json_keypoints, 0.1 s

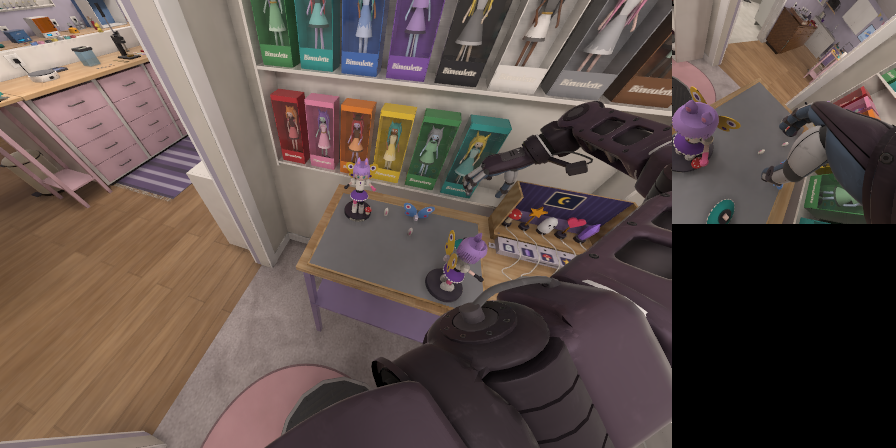R 296 -583 1114, 0 0 -100, 70 71 0, 57, tips 13 4 105, 20 74 106, 5 74 106, -9 34 56, -18 33 50. Base. Head -31 49. Camera 116 -44 1492, 56 -33 -76, -51 -86 0
{"arm": {"points": [296.5, -582.9, 1234.4, 269.4, -610.9, 1114.5, 323.3, -555.8, 1114.3], "thumb": [12.5, 4.3, 104.6], "index": [20.2, 73.9, 105.5], "middle": [5.0, 74.1, 105.6], "ring": [-8.6, 33.8, 55.8], "little": [-18.2, 32.7, 50.2]}, "base": [0.0, 0.0, 0.000], "head": [-0.535, 0.861]}

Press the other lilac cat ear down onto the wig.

{"done": true}
